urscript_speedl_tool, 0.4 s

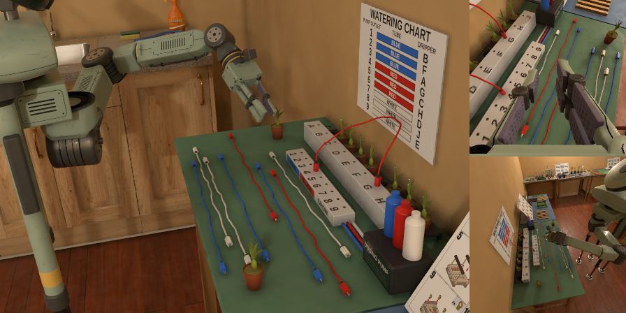R 46 492 1268, 44 60 -67, -82 -3 -57, 24. Base. Camera 720, -3 44 90, 100 6 0

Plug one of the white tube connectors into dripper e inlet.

speedl(in_tool([-0.108, -0.038, -0.157, -0.33, -0.56, 0.28]), a=5)
rq_move(205)
set_base([0.000, 0.000, 0.000])
